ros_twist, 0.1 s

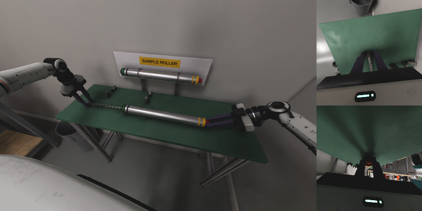R 548 -111 26, -9 81 -58, -99 -11 0, 23. L 466 622 21, 14 2 -99, 98 11 14, 36. Base. Camera 147 27 479, 67 24 -70, 34 -94 0

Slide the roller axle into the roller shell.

right_twist: {linear: {x: 0.000, y: 0.000, z: 0.000}, angular: {x: 0.00, y: 0.00, z: 0.00}}
right_gripper: {position: 0.012}
left_twist: {linear: {x: 0.000, y: 0.000, z: 0.000}, angular: {x: 0.00, y: 0.00, z: 0.00}}
left_gripper: {position: 0.036}
cmd_vel: {linear: {x: 0.000, y: 0.000}, angular: {z: 0.00}}
